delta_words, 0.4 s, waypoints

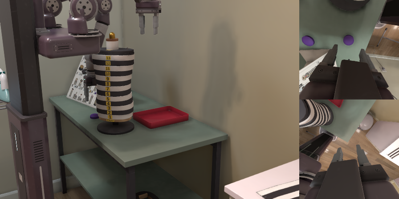R -4 140 1463, 1 100 0, 96 0 -28, 45. L -308 530 1830, -1 100 -1, -87 -2 -49, 70. Base. Camera 1366, 0 28 96, 100 1 0

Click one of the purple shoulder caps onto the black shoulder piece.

R left 1 near 1 L left 3 down 100 away 7 ccw 3 tipright 1 B500500500
